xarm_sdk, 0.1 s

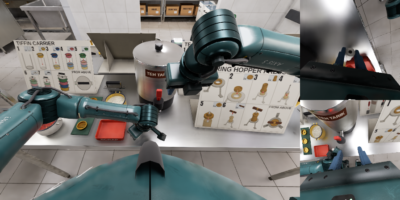R 393 -90 289, 42 4 -91, 9 -100 0, 46. L 391 56 27, 24 25 -94, -72 70 0, 27. Base. Head 0 48. Camera 108 0 561, 67 0 -74, 0 -100 0
right.set_servo_cartesian([393.2, -90.3, 289.1, 180.0, -24.7, 5.4])
right.set_gripper_position(359)
left.set_servo_cartesian([391.2, 56.4, 27.2, -179.9, 20.1, -134.3])
left.set_gripper_position(212)
base.move(0.0, 0.0, 0.0)
head.move(0.0, 48.0)

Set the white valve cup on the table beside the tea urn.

right.set_servo_cartesian([393.1, -90.4, 288.8, 180.0, -24.7, 5.5])
left.set_servo_cartesian([389.7, 48.7, 40.6, -176.3, 13.2, -128.7])
left.set_gripper_position(151)
base.move(-0.1, -0.1, 0.0)
head.move(0.0, 47.9)
